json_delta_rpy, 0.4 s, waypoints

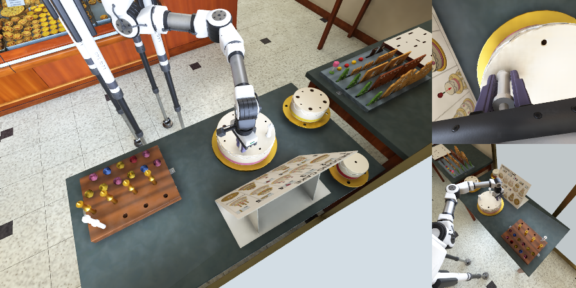R 836 39 111, -1 1 -100, -97 25 1, 23. Base. Camera 1110 -323 825, -42 35 -84, 68 73 -3

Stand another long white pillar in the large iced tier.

{"arm": {"position": {"x": 1.3, "y": -0.3, "z": -3.5}, "rotation": {"roll": 0.2, "pitch": -0.5, "yaw": 0.0}, "grip": 0.31}}
